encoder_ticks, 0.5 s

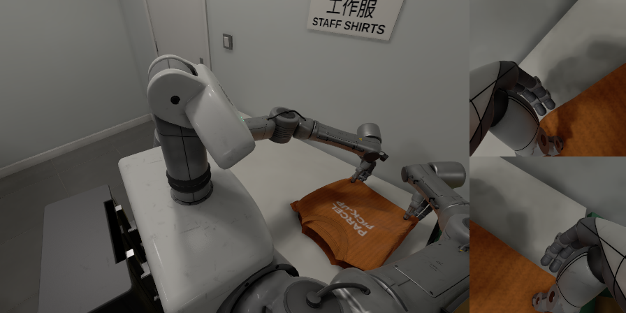R joints 79 28 -85 55 80 -62 46, 804 -139 81, -36 -1 -93, 93 1 -36, 39, tips 14 23 134, 24 79 135, 6 78 135, -11 78 132. L joints 79 21 -81 50 76 -65 48, 803 79 80, -36 0 -93, -93 0 36, 39, tips 14 -23 134, 25 -78 135, 7 -78 135, -11 -78 132. Torso joints 742. Base. Camera -11 -257 792, 39 67 -63, 86 -52 -2
2943,2371,1082,2677,2955,1337,2569,39,14,23,134,24,79,135,6,78,135,-11,78,132,2943,2289,1123,2616,2917,1306,2592,39,14,-23,134,25,-78,135,7,-78,135,-11,-78,132,742,0,0,2048

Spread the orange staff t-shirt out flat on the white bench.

2942,2373,1080,2681,2940,1350,2579,38,14,23,134,24,78,135,6,78,135,-12,78,132,2942,2292,1120,2624,2901,1320,2604,38,14,-24,135,25,-77,135,7,-79,135,-11,-78,131,742,0,0,2048
